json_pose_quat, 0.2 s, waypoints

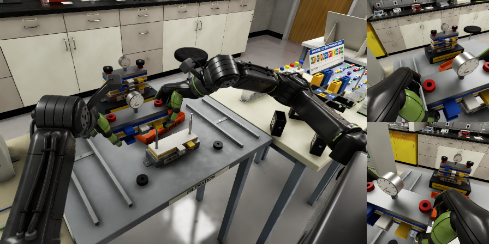R 535 -2 168, 9 50 -86, 99 -16 1, 34, tips 15 13 125, 15 79 126, 6 45 63, -10 43 56, -22 42 51. L 561 139 169, -8 -50 -87, -99 15 0, 35, tips 14 -12 125, 14 -78 125, 7 -45 63, -10 -42 56, -22 -42 51. Camera 127 369 564, 52 -61 -59, -72 -69 7
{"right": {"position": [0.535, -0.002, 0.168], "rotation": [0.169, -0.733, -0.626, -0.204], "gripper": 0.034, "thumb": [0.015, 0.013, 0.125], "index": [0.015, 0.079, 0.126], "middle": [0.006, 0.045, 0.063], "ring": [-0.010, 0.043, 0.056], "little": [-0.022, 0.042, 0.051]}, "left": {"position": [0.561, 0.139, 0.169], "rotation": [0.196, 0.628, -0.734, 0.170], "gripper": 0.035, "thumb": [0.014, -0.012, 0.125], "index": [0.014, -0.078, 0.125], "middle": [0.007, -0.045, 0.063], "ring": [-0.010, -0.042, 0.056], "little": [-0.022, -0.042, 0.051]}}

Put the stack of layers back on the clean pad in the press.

{"right": {"position": [0.530, -0.044, 0.170], "rotation": [0.169, -0.733, -0.626, -0.203], "gripper": 0.019, "thumb": [0.016, 0.027, 0.123], "index": [0.016, 0.065, 0.123], "middle": [0.006, 0.044, 0.063], "little": [-0.021, 0.042, 0.050]}, "left": {"position": [0.556, 0.097, 0.173], "rotation": [0.197, 0.627, -0.734, 0.170], "gripper": 0.019, "thumb": [0.016, -0.027, 0.123], "index": [0.016, -0.064, 0.123], "ring": [-0.010, -0.041, 0.057], "little": [-0.021, -0.041, 0.051]}}
